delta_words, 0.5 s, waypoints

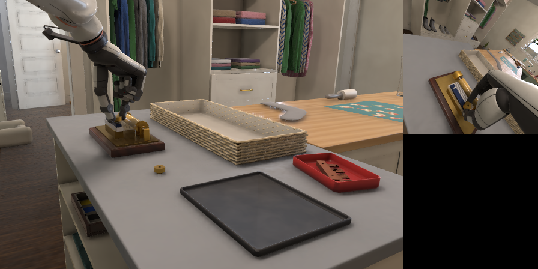R -221 194 911, 0 100 0, 55 0 84, 7, tips 21 46 176, 23 86 177, 9 64 89, -14 61 79, -31 60 72. Camera 287, 0 26 97, 100 -2 0

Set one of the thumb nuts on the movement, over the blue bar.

R left 1 cw 22 close 7t502510497i501491497m500500500r500500500l501500500
